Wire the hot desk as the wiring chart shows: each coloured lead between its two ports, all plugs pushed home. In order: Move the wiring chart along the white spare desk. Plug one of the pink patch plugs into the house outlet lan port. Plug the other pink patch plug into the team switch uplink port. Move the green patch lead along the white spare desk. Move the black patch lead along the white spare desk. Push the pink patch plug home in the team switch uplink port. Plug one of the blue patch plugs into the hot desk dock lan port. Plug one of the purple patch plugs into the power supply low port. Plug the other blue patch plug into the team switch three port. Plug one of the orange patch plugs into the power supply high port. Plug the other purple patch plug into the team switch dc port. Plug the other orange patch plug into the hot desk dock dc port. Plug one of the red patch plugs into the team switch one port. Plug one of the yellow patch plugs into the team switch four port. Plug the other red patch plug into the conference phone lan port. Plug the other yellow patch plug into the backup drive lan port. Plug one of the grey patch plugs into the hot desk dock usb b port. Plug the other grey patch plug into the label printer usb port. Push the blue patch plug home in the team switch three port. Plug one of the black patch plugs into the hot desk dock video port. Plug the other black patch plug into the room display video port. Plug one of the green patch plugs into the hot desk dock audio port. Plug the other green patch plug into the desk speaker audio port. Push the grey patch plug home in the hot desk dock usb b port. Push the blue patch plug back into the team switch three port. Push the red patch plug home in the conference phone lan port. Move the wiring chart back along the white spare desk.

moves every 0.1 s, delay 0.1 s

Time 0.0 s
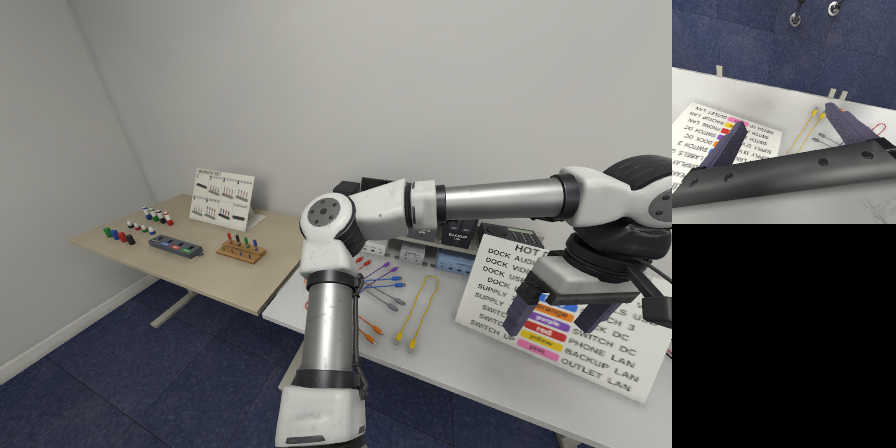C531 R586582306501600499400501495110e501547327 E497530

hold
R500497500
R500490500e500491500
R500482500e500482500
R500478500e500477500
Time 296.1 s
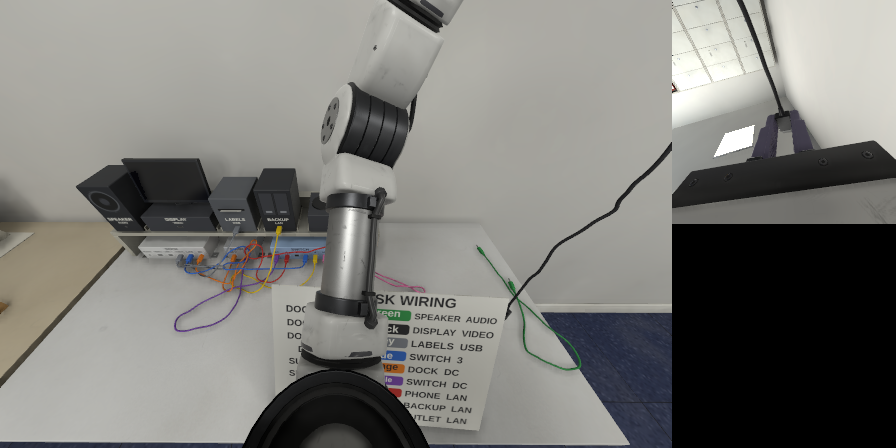C543 R603443329598498518482500598019e509527320 E500543

hold
hold
hold
hold
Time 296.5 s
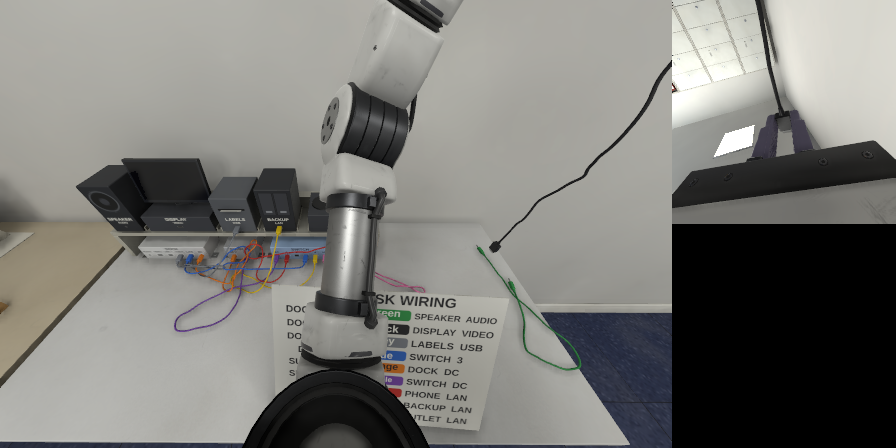C543 R603443329598498518482500598019e509527320 E500543

hold
hold
hold
hold
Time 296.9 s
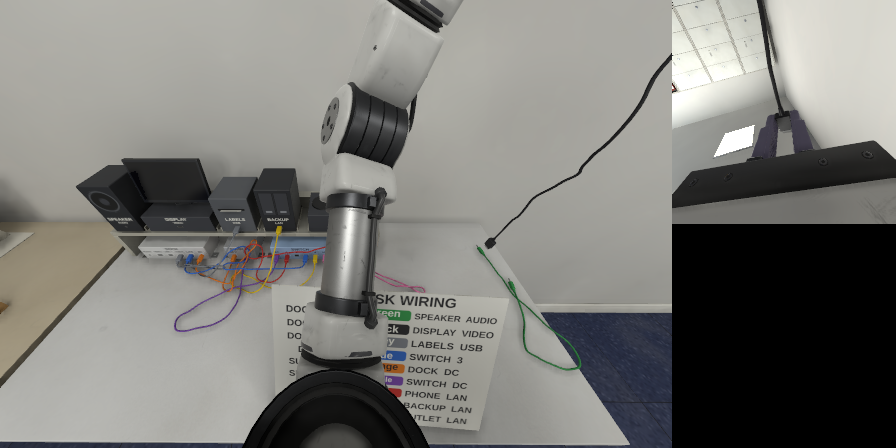C543 R603443329598498518482500598019e509527320 E500543

hold
hold
hold
B500501500
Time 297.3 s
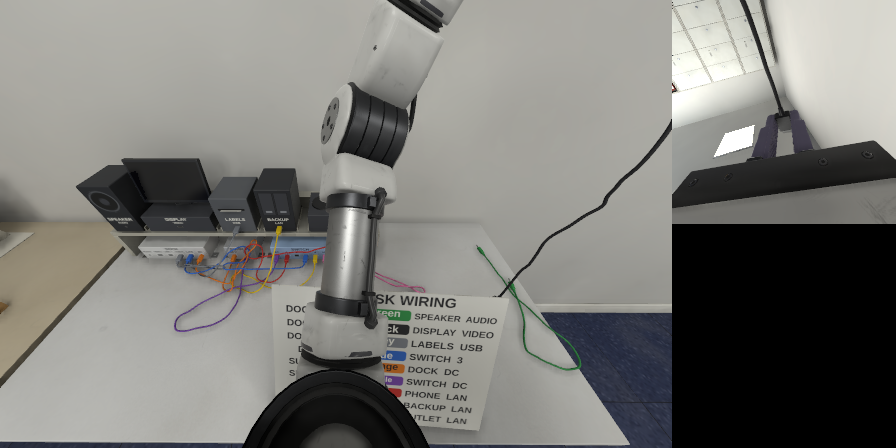C543 R603443329598498518482500598019e509527320 E500543

B500505500
B500512500
R498499500 B500521499
B500529499
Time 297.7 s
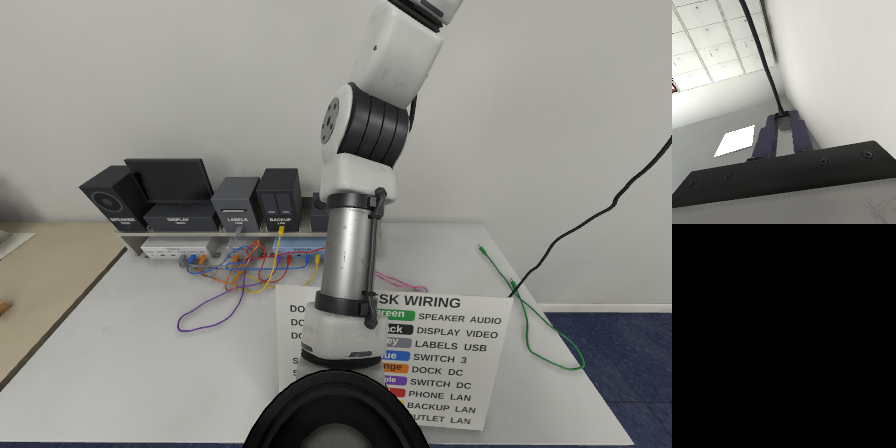C543 R603443329598498518482500598019e510527320 E500543

B500535499
B500537499
B500538499
B500535499
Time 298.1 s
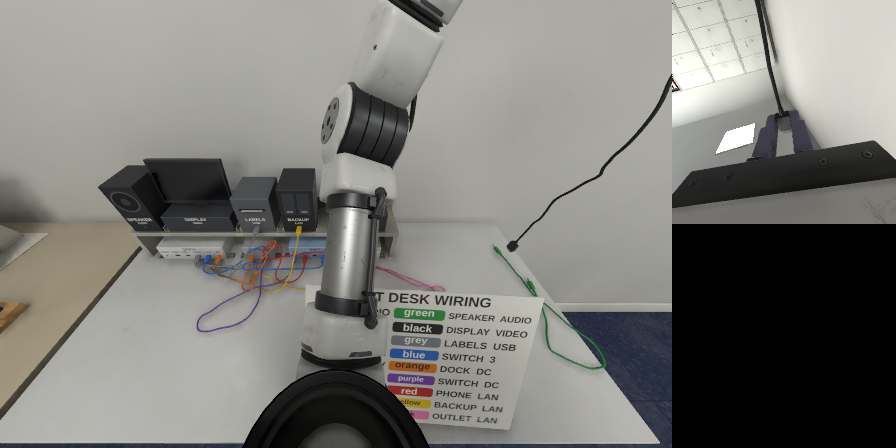C543 R603443329598498518482500598019e509527320 E500543

B500531499
B500525499
B500517499
B500508500
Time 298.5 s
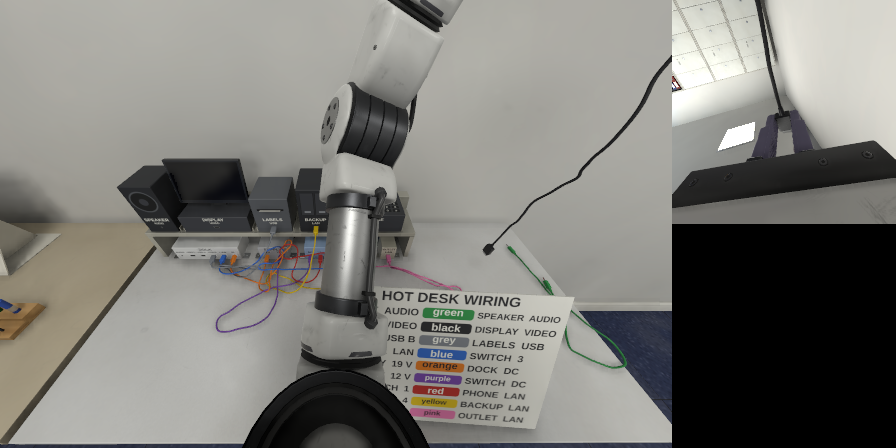C543 R603443329598498518482500598019e511527320 E500543

hold
hold
hold
hold
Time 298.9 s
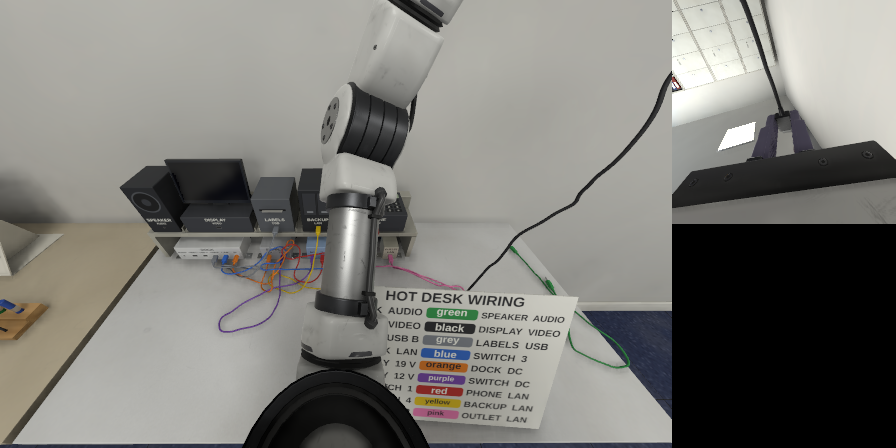C543 R603443329598498518482500598019e509527320 E500543

hold
hold
hold
hold
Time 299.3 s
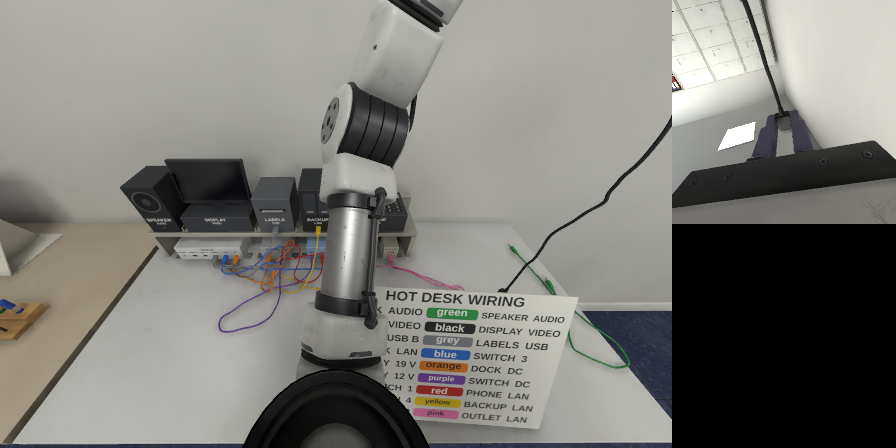C543 R603443329598498518482500598019e509527320 E500543

hold
Re509503501
Re515506502
R499500500e515506502
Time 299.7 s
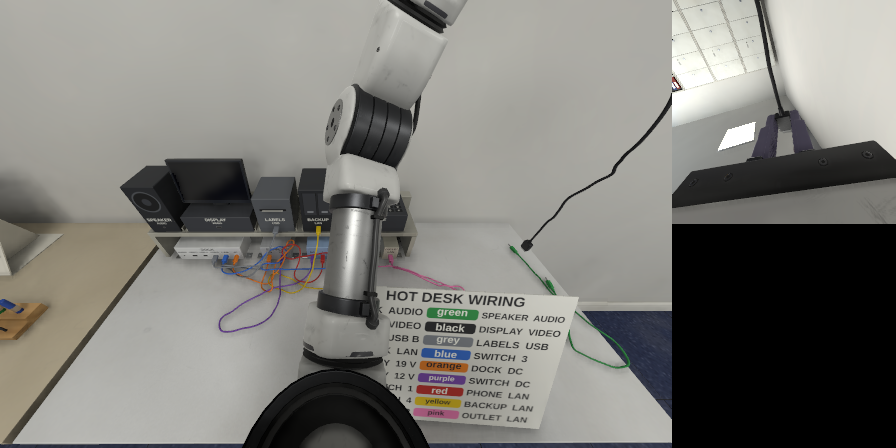C543 R603443329598498517483500598019e513528320 E500543

R494500501500499500500e505504502
R488500502500497500500
R480499503500497500500
R473499503500496500500
